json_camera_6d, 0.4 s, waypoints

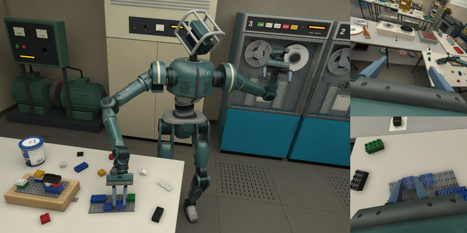R -238 368 981, 1 98 -19, -99 -2 -14, 30. L 514 -192 1162, -29 75 -59, -96 -21 20, 110. Base. Camera 818, 7 -89 -44
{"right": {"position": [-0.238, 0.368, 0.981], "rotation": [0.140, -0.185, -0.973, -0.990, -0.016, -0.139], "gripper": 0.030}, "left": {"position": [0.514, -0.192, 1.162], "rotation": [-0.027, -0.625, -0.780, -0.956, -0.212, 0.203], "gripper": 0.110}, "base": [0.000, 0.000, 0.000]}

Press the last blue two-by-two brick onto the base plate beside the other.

{"right": {"position": [-0.238, 0.375, 0.985], "rotation": [0.139, -0.185, -0.973, -0.990, -0.016, -0.139], "gripper": 0.000}, "left": {"position": [0.514, -0.192, 1.162], "rotation": [-0.027, -0.625, -0.780, -0.956, -0.212, 0.203], "gripper": 0.110}, "base": [0.000, 0.000, 0.000]}
